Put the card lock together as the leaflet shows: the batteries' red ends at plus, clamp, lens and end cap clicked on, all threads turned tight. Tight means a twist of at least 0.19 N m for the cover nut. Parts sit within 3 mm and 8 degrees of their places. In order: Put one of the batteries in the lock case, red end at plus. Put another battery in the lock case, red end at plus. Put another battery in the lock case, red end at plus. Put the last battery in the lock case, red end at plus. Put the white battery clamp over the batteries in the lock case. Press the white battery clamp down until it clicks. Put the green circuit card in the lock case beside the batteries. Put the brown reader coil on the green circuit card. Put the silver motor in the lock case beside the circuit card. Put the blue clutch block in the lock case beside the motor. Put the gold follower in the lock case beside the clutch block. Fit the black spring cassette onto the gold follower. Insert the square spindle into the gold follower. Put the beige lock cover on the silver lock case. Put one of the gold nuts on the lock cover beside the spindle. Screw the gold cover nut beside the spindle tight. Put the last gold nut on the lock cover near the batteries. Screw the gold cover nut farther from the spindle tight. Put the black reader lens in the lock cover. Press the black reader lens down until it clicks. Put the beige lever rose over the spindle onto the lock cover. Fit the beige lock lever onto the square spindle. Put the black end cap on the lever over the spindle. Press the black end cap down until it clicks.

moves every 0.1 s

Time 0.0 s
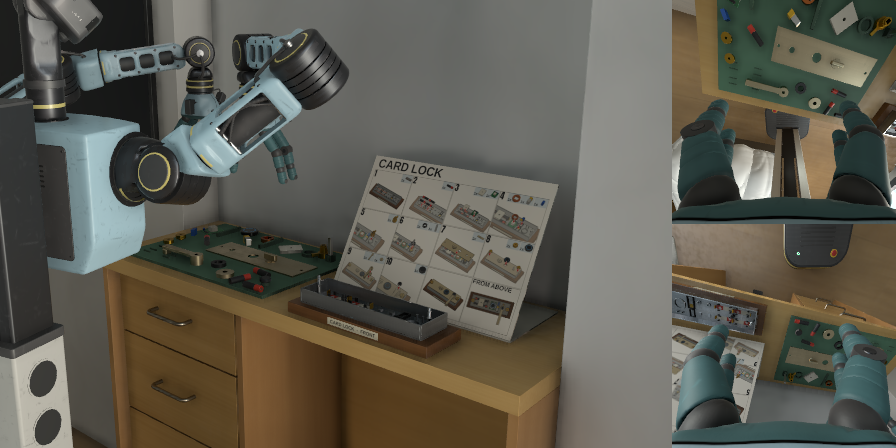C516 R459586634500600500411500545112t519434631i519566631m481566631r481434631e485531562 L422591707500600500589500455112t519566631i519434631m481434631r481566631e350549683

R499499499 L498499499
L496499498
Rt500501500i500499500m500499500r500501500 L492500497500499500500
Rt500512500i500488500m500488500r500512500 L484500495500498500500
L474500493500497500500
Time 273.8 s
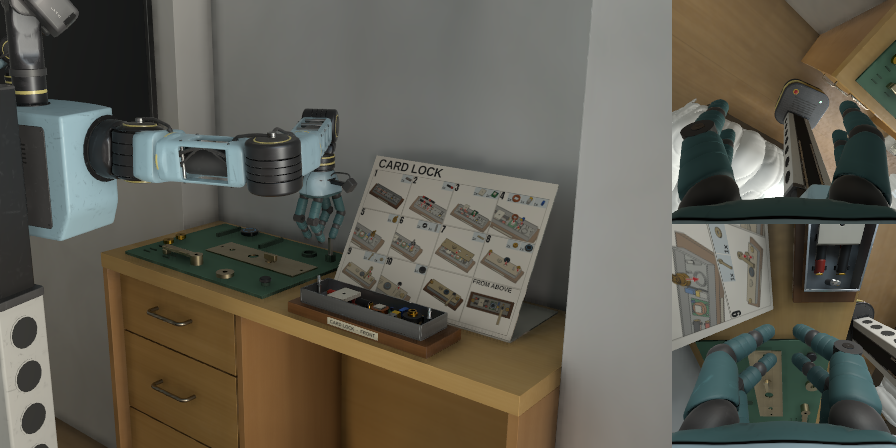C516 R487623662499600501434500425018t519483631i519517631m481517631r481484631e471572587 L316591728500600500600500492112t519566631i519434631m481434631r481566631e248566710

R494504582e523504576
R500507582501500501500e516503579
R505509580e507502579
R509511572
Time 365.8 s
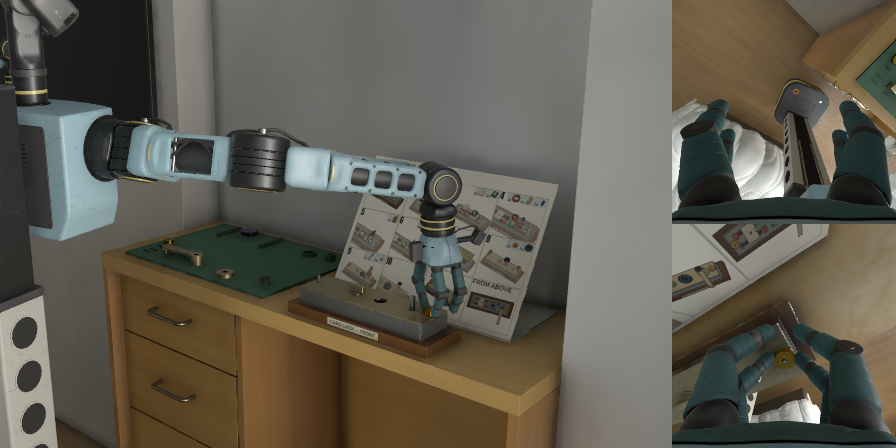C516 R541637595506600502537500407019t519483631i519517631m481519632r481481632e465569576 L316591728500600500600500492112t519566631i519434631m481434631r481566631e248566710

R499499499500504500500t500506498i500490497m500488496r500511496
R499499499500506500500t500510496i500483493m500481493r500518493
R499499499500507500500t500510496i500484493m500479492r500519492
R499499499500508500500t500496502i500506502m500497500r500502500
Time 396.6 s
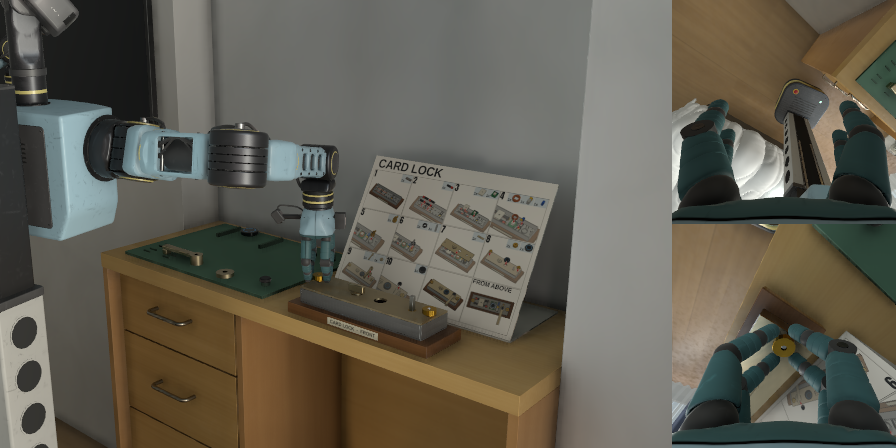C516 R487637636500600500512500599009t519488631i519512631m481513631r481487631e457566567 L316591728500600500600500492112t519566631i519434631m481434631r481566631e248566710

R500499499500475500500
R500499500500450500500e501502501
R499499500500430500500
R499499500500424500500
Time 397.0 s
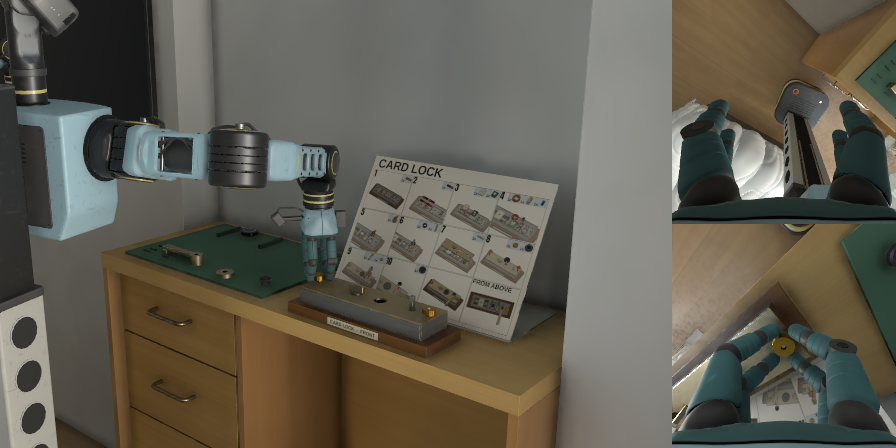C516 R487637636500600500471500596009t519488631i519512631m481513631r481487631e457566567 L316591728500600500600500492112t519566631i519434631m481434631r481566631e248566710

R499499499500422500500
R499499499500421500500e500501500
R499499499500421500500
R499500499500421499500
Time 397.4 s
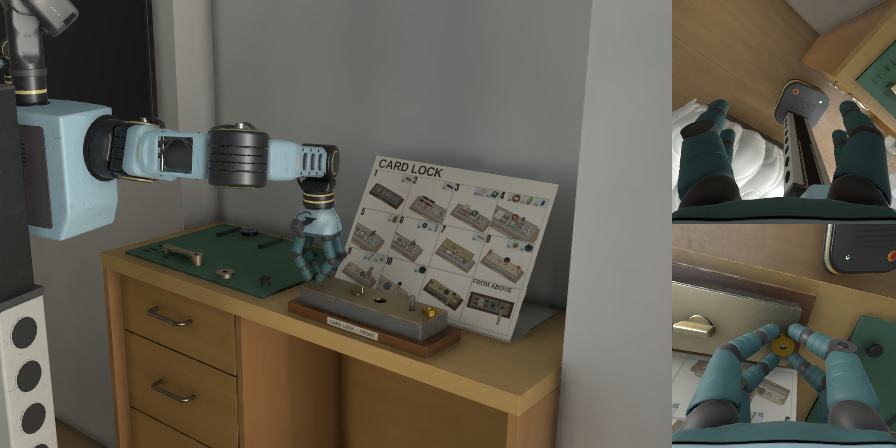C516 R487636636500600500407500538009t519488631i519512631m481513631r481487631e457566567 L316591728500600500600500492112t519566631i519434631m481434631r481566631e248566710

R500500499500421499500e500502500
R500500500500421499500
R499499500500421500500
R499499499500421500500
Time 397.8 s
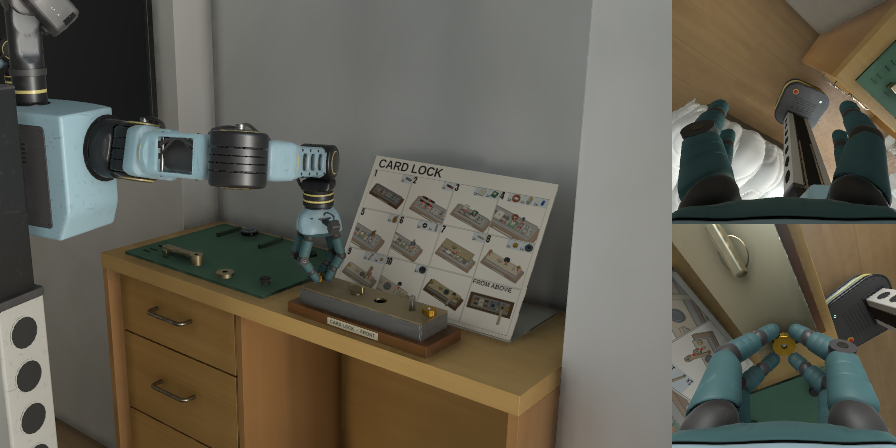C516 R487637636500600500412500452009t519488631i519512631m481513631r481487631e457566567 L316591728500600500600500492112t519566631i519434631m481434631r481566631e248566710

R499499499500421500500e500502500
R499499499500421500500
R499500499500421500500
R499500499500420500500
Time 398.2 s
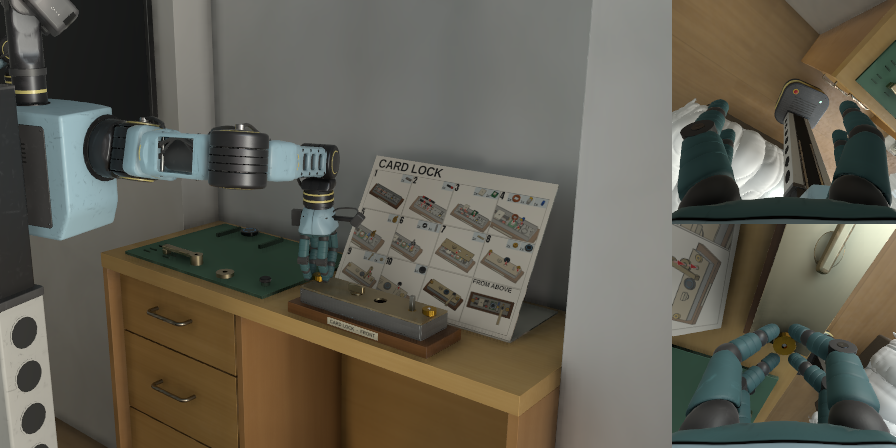C516 R487636636500600500483500402009t519488631i519512631m481513631r481487631e457567567 L316591728500600500600500492112t519566631i519434631m481434631r481566631e248566710

R499500499500420500500e500501500
R499499500500421500500
R500499500500421500500
R500499499500421500500
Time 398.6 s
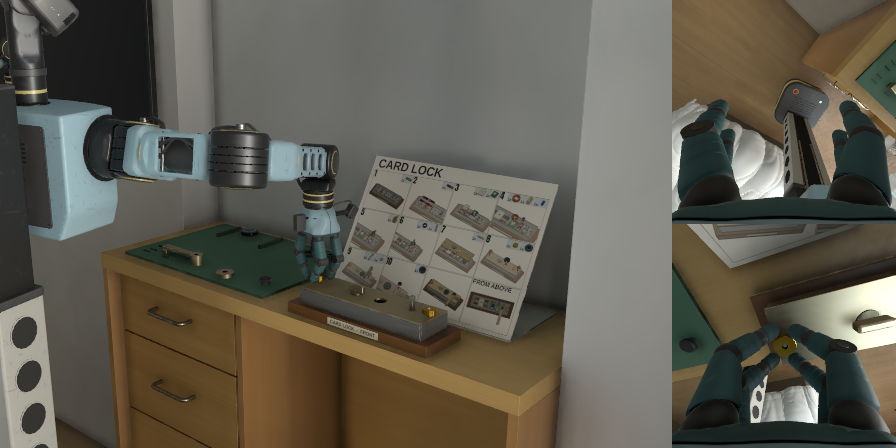C516 R487636636500600499566500425009t519488631i519512631m481513631r481487631e458566567 L316591728500600500600500492112t519566631i519434631m481434631r481566631e248566710

R500500499501421500500e499501499
R499499499501421500500
R499500499500421500500
R499499499500421500500t500506500i500495500m500495500r500505500e500502500
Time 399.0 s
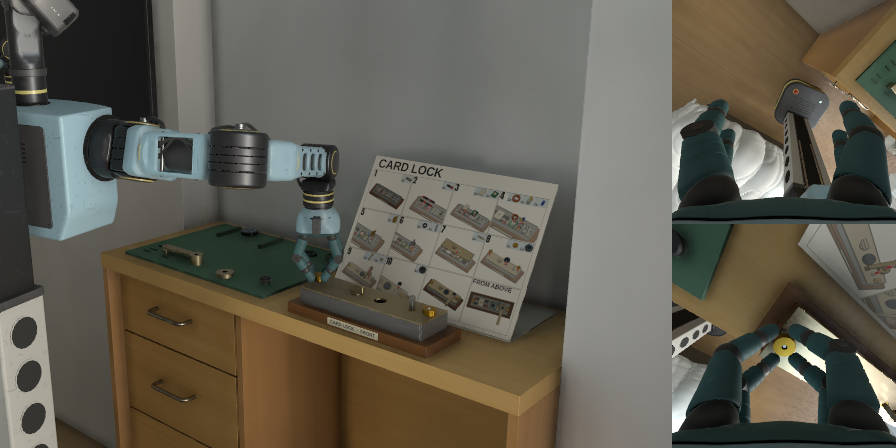C516 R487636636500600500600500505009t519488631i519512631m481513631r481487631e457566567 L316591728500600500600500492112t519566631i519434631m481434631r481566631e248566710

R499500500500421500500
R499501500500425500500t500506500i500495500
R499502499500446500500t500504500i500495500r500505500
R499501499500470500500t500505498i500492497m500493497r500508497
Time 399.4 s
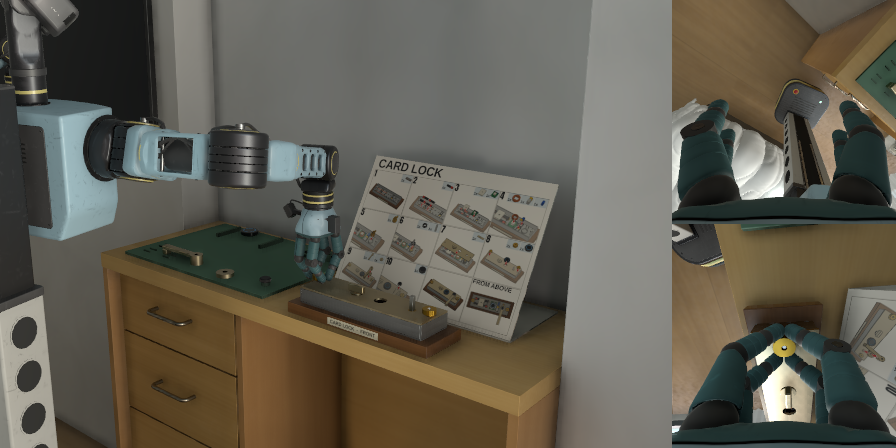C516 R487637636500600500564500577000t519494632i519508631m481508631r481492631e457566567 L316591728500600500600500492112t519566631i519434631m481434631r481566631e248566710

R500500500500488500500t500516491i500476486m500477487r500523487
R500500500500501500500t500525483i500464473m500465475r500534475
R499500500500524500500t500527482i500462470m500465473r500534473
R499500500500549500500t499522485i500468475m500469477r500531476e501502501
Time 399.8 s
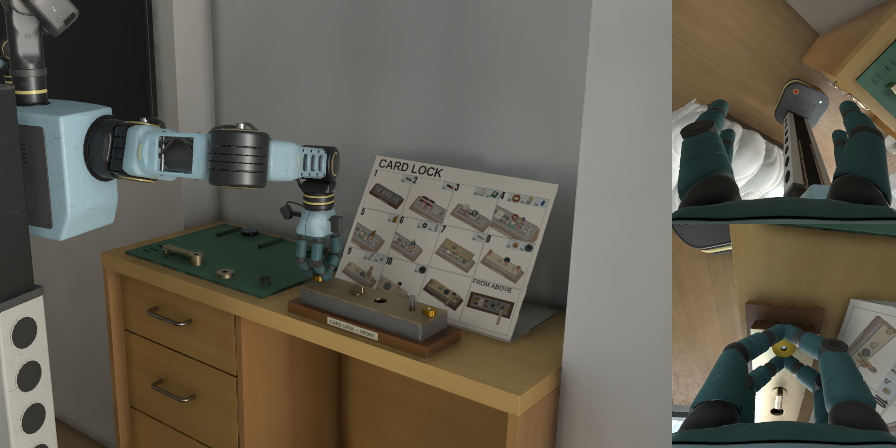C516 R487637636500600500562500579000t519497630i519504630m481503629r481497629e457566567 L316591728500600500600500492112t519566631i519434631m481434631r481566631e248566710

R499500500500567500500t499517490i500474483m500476484r500524484
R499500500500576500500t499520488i500471479m500472481r500527481
R499500500500578500500t500522486i500467475m500469477r500530477e499500498
R499500500500579500500t500525483i500464471m500466473r500533473
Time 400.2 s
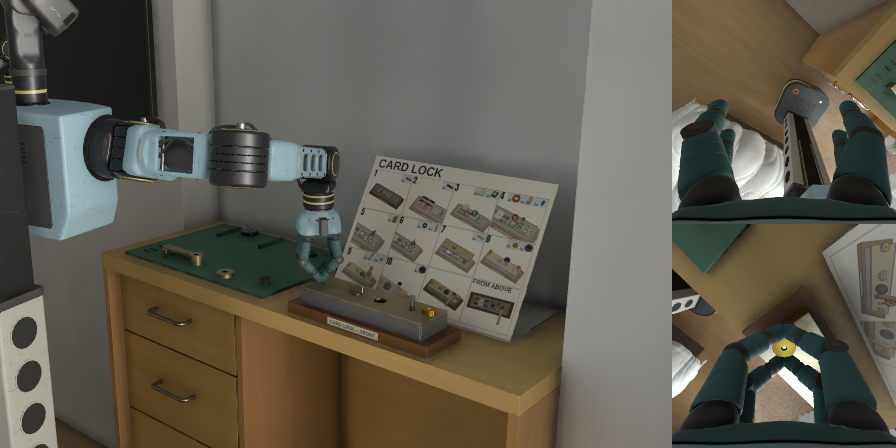C516 R487637636500600500599500512000t519497630i519505630m481504630r481497629e458566568 L316591728500600500600500492112t519566631i519434631m481434631r481566631e248566710

R499500500500579499500
R499500500500579499500t499525483e499501498
R499500500500579499500m500465472
R499500500501579500500
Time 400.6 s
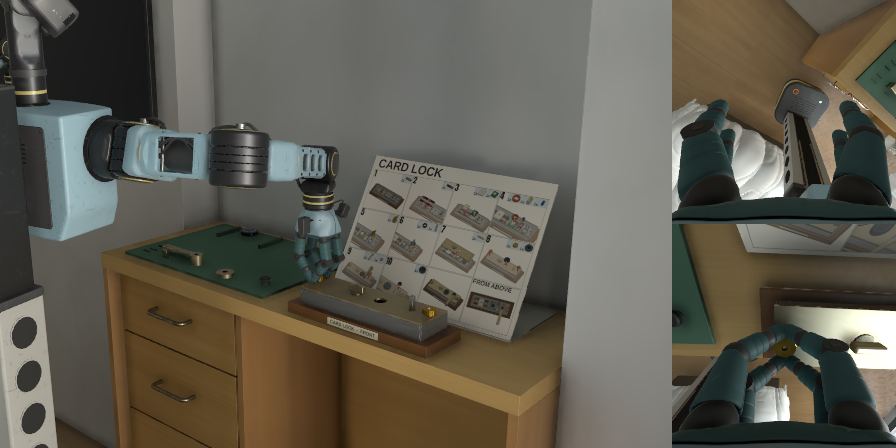C516 R487637636500600500572500430000t519496630i519505631m481505630r481496630e458566567 L316591728500600500600500492112t519566631i519434631m481434631r481566631e248566710

R499500499501580500500e499501499
R499500499500580500500
R499500499500579500500
R499500499500579500500e500501500
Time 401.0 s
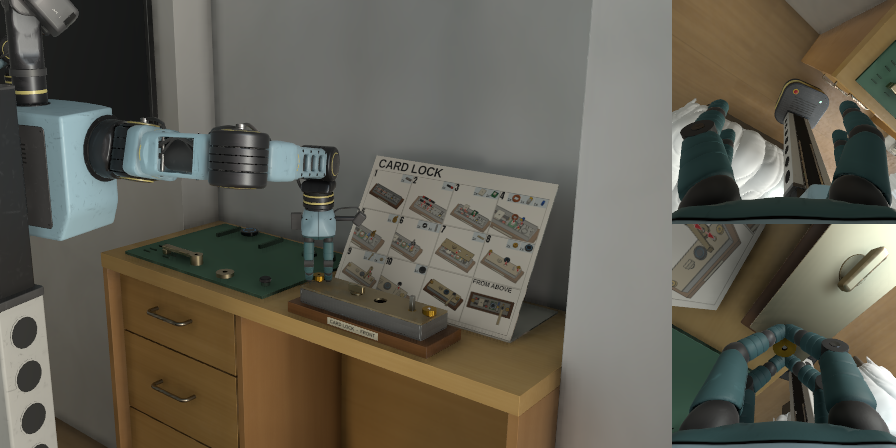C516 R487637636500600500490500401000t519496630i519505631m481505630r481496630e458566567 L316591728500600500600500492112t519566631i519434631m481434631r481566631e248566710

R499500499500579500500
R499500499500579500500
R499500500500579500500e501501501
R499499500500579500500
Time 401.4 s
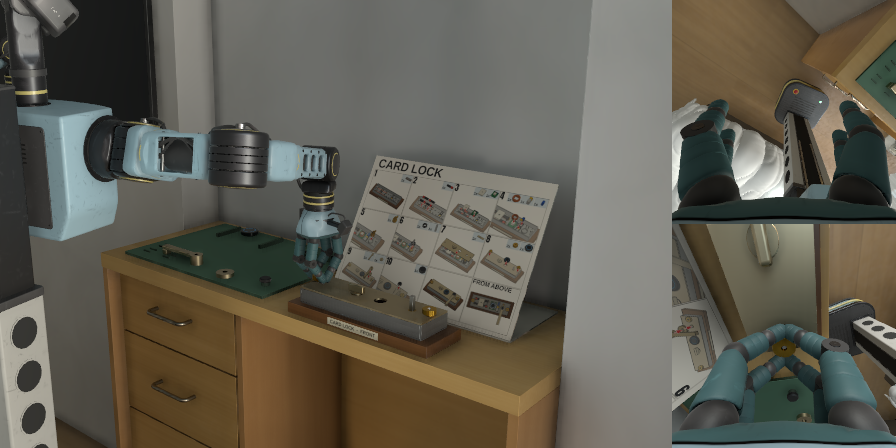C516 R487637636500600500416500445000t519496630i519505631m481505630r481496630e457566567 L316591728500600500600500492112t519566631i519434631m481434631r481566631e248566710

R499499500500579500500
R498500500500579500500e501501501
R498500500500579500500
R499500500500580500500
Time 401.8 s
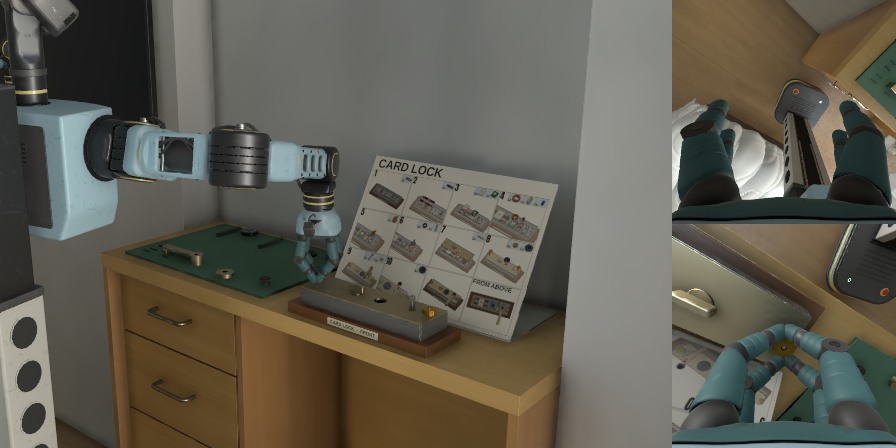C516 R487637636500600500405500531000t519496630i519505631m481505630r481496630e458566567 L316591728500600500600500492112t519566631i519434631m481434631r481566631e248566710

R499500500500580500500e501501501
R499499500500580500500i500464471m500465472r500534473
R499499499500579500500t500518489i500472480m500473481r500526482
R499499499500575500500t500503497i500490494m500491494r500508495e500501500
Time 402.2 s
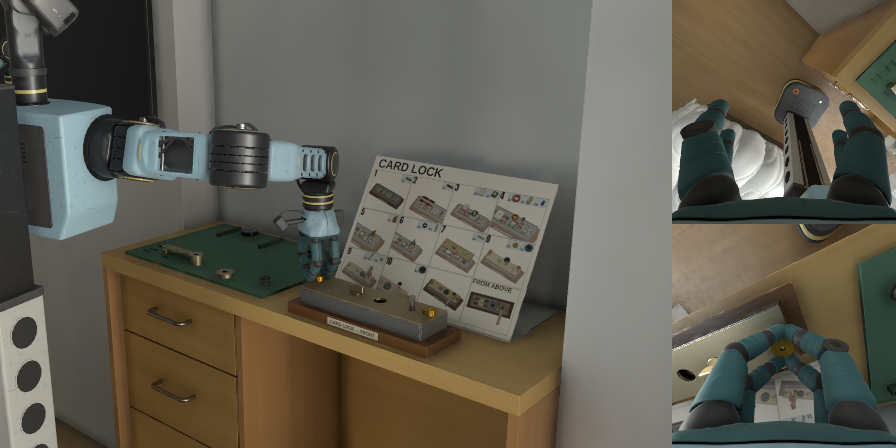C516 R487637636500600500465500594000t519496630i519506631m481505630r481496630e458566568 L316591728500600500600500492112t519566631i519434631m481434631r481566631e248566710

R499499498500554500500t500492501i500505500m500506500r500493501
R499498499501530500500t499492501i500507500m500507500r500492501
Rm500506501
Rr500494502
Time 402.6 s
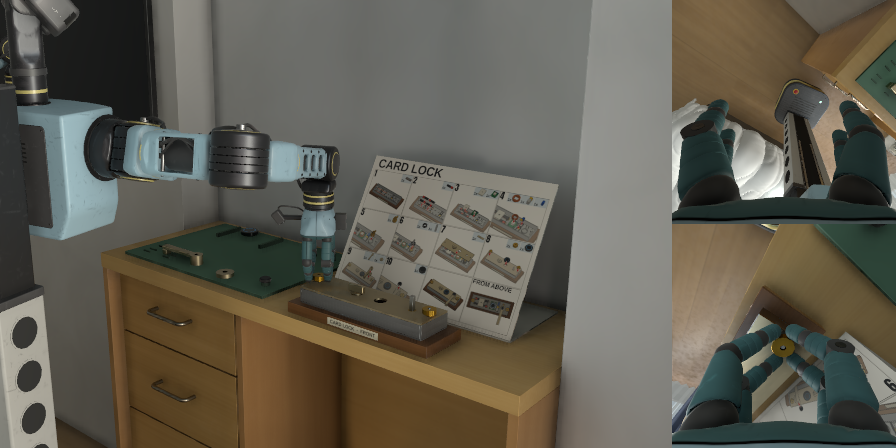C516 R487637636500600500511500599006t519489631i519511631m481511630r481490630e457567567 L316591728500600500600500492112t519566631i519434631m481434631r481566631e248566710

R499499499500501500500
hold
hold
hold
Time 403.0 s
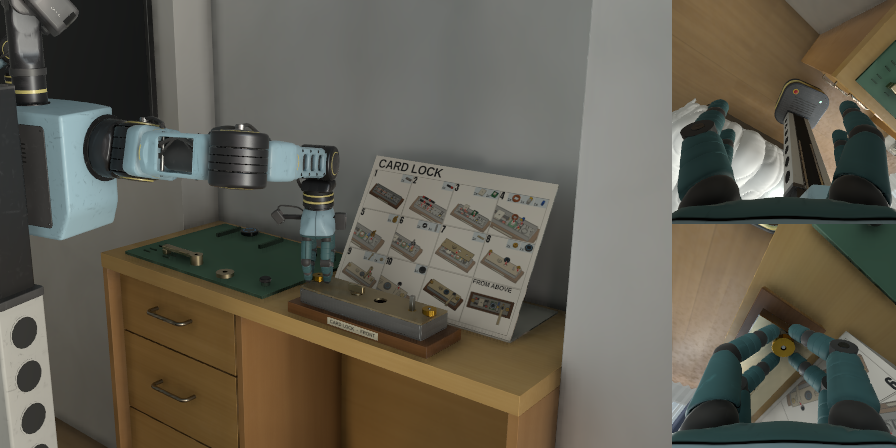C516 R487637636500600500512500599009t518488631i519513631m481513631r481487632e457567567 L316591728500600500600500492112t519566631i519434631m481434631r481566631e248566710

R499499499500475500500
R499499499500450500500
R499499499500430500500r500500499e500502500
R500499499500424500500
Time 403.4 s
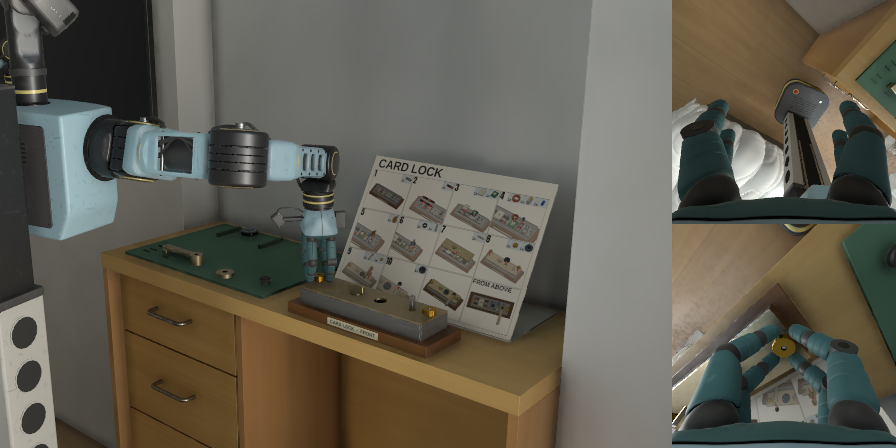C516 R487637636500600500471500596009t518488631i519513631m481513631r481487632e457566567 L316591728500600500600500492112t519566631i519434631m481434631r481566631e248566710

R500499500500422500500
R499499499500421500500
R499499499500421499500e500501501
R499499499500421499500
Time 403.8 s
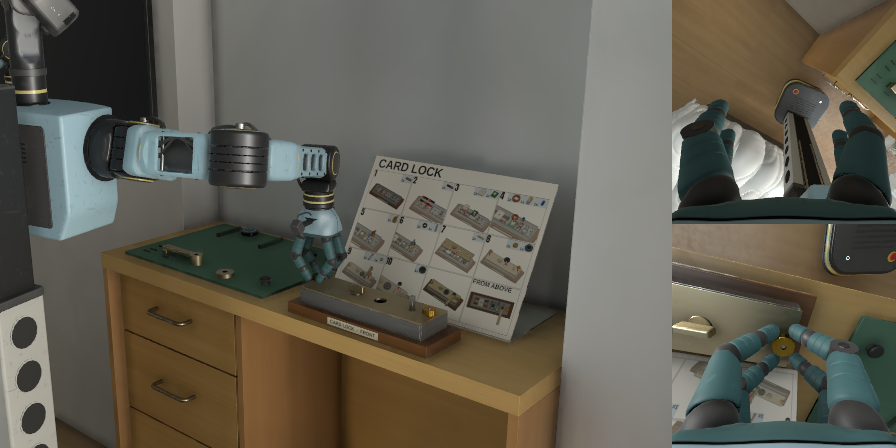C516 R487637636500600500407500538009t518488631i519513631m481513631r481487631e457566567 L316591728500600500600500492112t519566631i519434631m481434631r481566631e248566710

R499499500500421499500
R499500500500421500500
R500500500500421500500e501501501
R500500499500421500500
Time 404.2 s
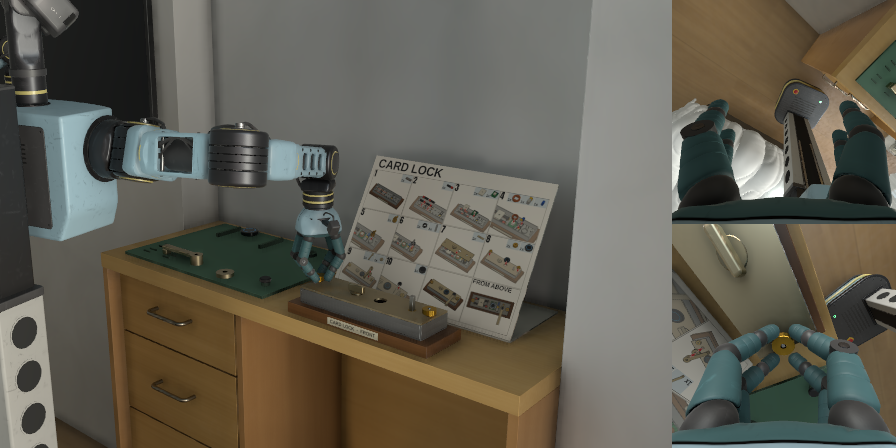C516 R487637636500600500412500452009t518488631i519513631m481513631r481487631e457566567 L316591728500600500600500492112t519566631i519434631m481434631r481566631e248566710

R499499499500421500500
R499499499500421500500e500502500
R499499499500421500500
R499499499500421500500
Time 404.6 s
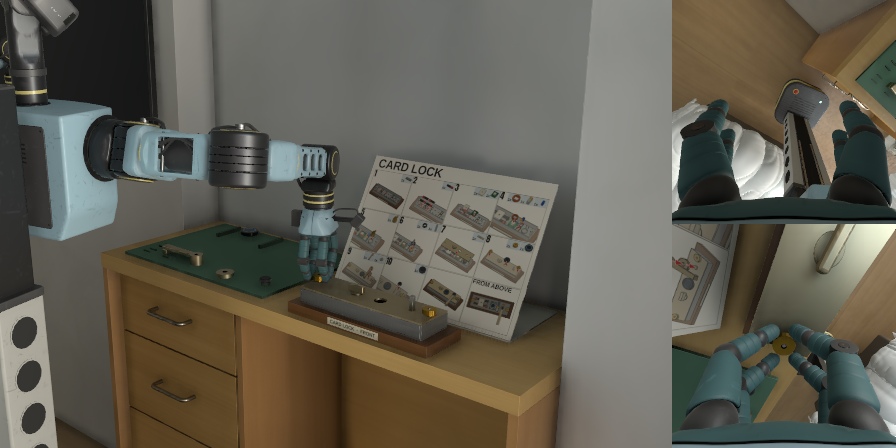C516 R487637636500600500483500402009t518488631i519513631m481513631r481487631e457567567 L316591728500600500600500492112t519566631i519434631m481434631r481566631e248566710

R499500499500421500500
R499500499500421500500e500501500
R500500500500421500500
R500499500500420500500
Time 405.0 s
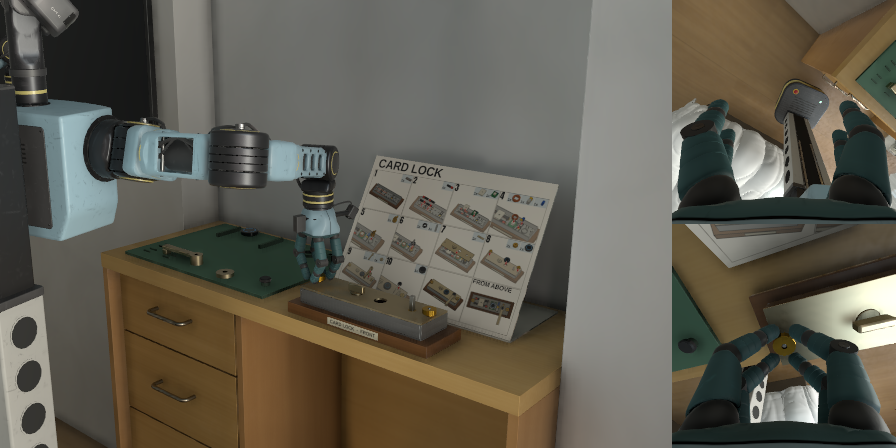C516 R487637636500600499566500425009t518488631i519513631m481513631r481487631e457567567 L316591728500600500600500492112t519566631i519434631m481434631r481566631e248566710

R500499499500421500500e500501500
R499499499501421500500
R499499499500421500500
R499500499500421500500t500505500i500496500m500495500r500504500e500502500
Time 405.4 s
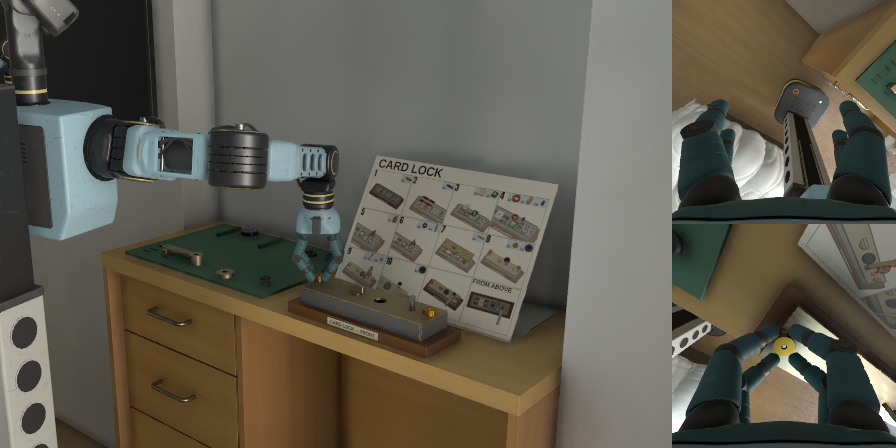C516 R487637636500600500600500504009t518488631i519513631m481513631r481487631e457566567 L316591728500600500600500492112t519566631i519434631m481434631r481566631e248566710

R499500499500421500500
R499501500500425500500t500505500i500496500m500495500
R499501499500445500500t500505500i500496500m500495500r500504500
R500501500i500496500m500495500r500504500
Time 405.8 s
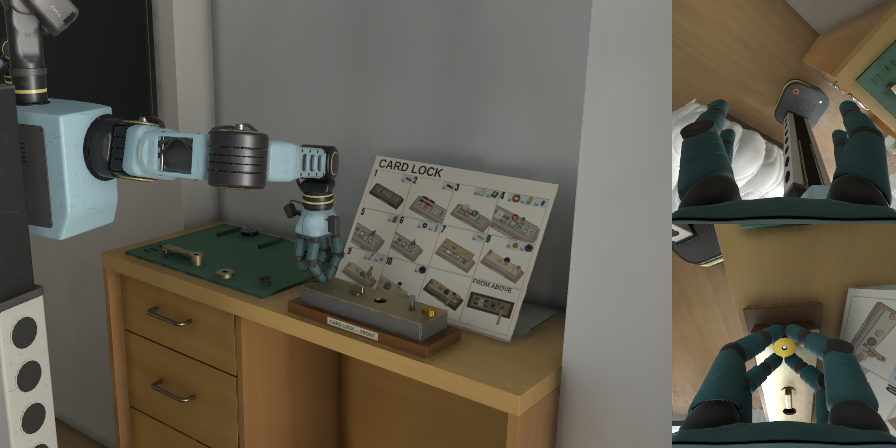C516 R487637636500600500564500577000t518493631i519509631m481508631r481491631e457566567 L316591728500600500600500492112t519566631i519434631m481434631r481566631e248566710

Ri500496500r500504500
R499501500500501500500i500499499m500498499r500501499
R499501499500524500500t500511494i500484492m500484491r500515492
R499500499500549500500t500521487i500471481m500471480r500529481e500502500
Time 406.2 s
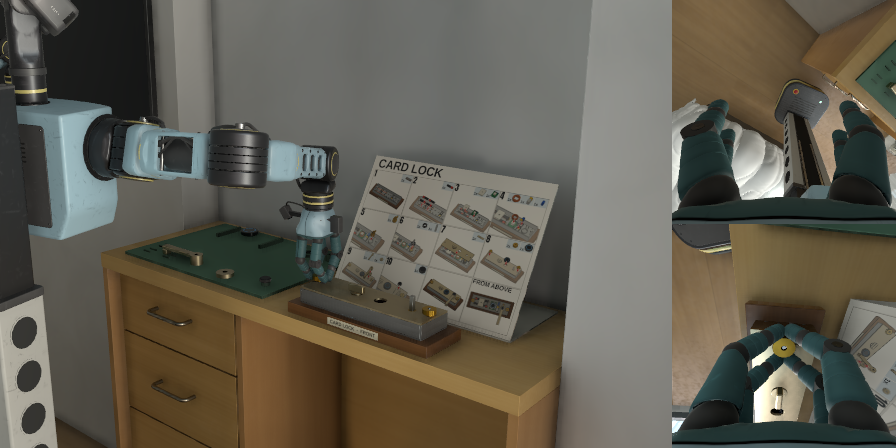C516 R487637636500600500562500579000t518495631i519507631m481506631r481493630e457566567 L316591728500600500600500492112t519566631i519434631m481434631r481566631e248566710

R499500499500568500500t500524484i500467476m500466475r500533477
R499499500500576500500t500525483i500465473m500465472r500534474
R499499500500578500500t500525483i500464472m500463471r500534473e501501501
R499499500501579500500
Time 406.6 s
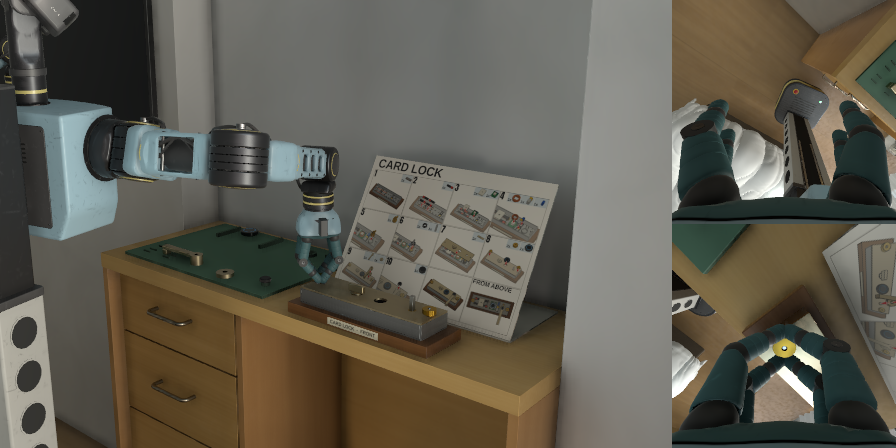C516 R487637636500600499599500511000t519497630i519506630m481505631r481495630e458566567 L316591728500600500600500492112t519566631i519434631m481434631r481566631e248566710

R499499499501579500500
R499499499500579500500e500501500
R499499499500579500500
R499499499500579500500
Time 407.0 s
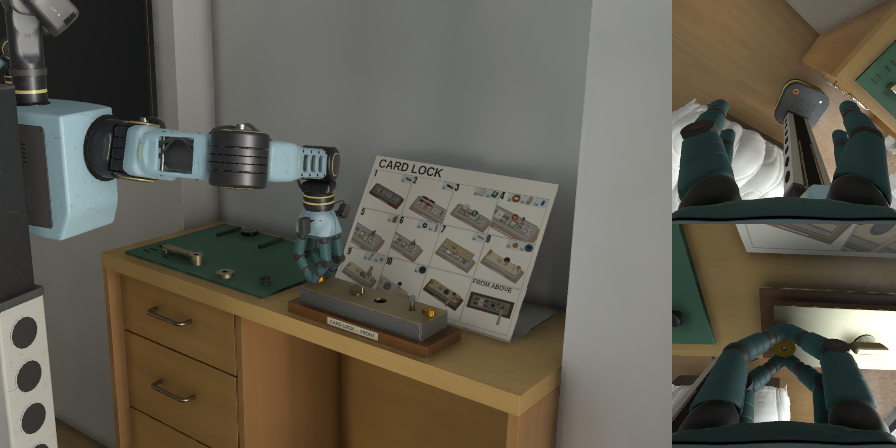C516 R487637636500600500571500430000t519497630i519506630m481505631r481495630e458567567 L316591728500600500600500492112t519566631i519434631m481434631r481566631e248566710

R499499499500579499500e499500499
R499499499500579499500
R499499500500579500500
R499499500500579500500e500501499
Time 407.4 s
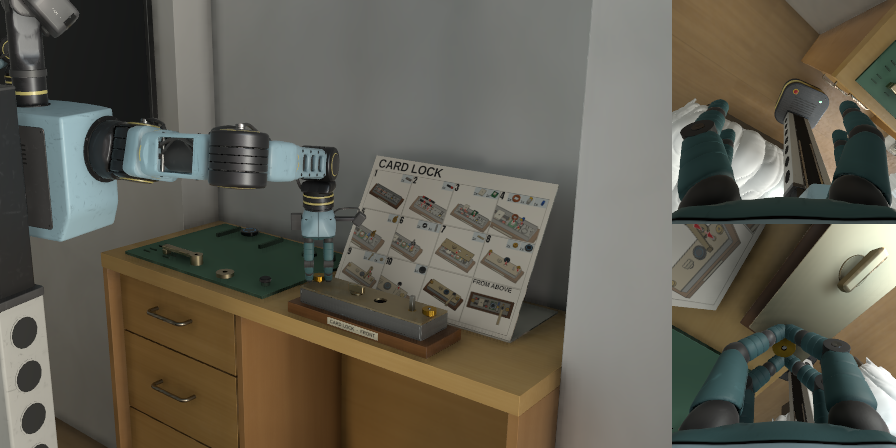C516 R487637636500600500490500400000t519497630i519506630m481505631r481495630e457566567 L316591728500600500600500492112t519566631i519434631m481434631r481566631e248566710

R499499499500579500500
R499499499500579500500
R499499499500580500500e500502500
R499499500500580500500
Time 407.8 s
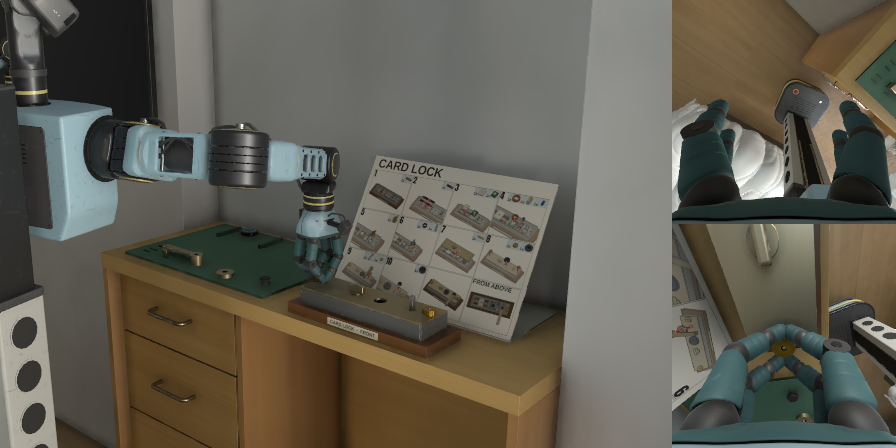C516 R487637636500600500416500445000t519496630i519506630m481505631r481495630e457566567 L316591728500600500600500492112t519566631i519434631m481434631r481566631e248566710

R499499500500579500500
R499499499500579500500
R499499499500579500500e500501500
R499499499500579500500
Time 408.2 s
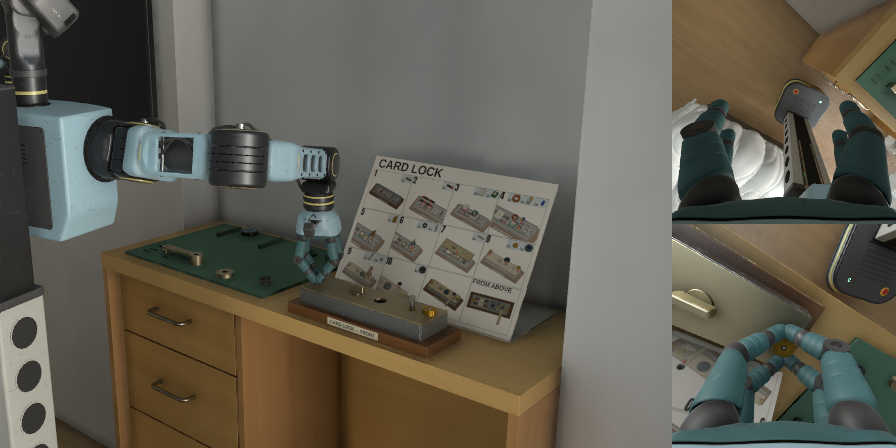C516 R487637636500600500405500531000t519497630i519506630m481505631r481495630e457566567 L316591728500600500600500492112t519566631i519434631m481434631r481566631e248566710

R499499500500579500500
R499499500500579500500m500464471e500501499
R499499500500579500500t500518488i500473481m500472480r500526482
R499499499500575500500t500503497i500491495m500491494r500508495
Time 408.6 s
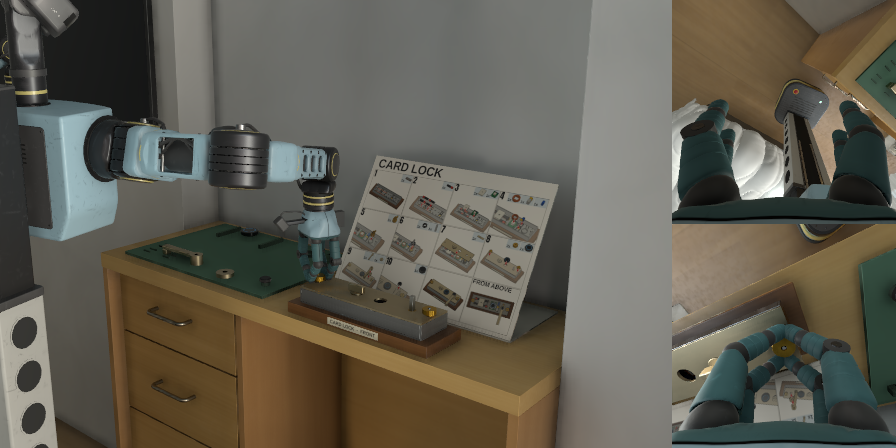C516 R487637636500600500464500593000t519496630i519506630m481505631r481495630e458567567 L316591728500600500600500492112t519566631i519434631m481434631r481566631e248566710

R499498499500555500500t500492501i500505501m500506500r500494501
Rt499492501i500507501m500507500r500492501
hold
R499498499i500505501
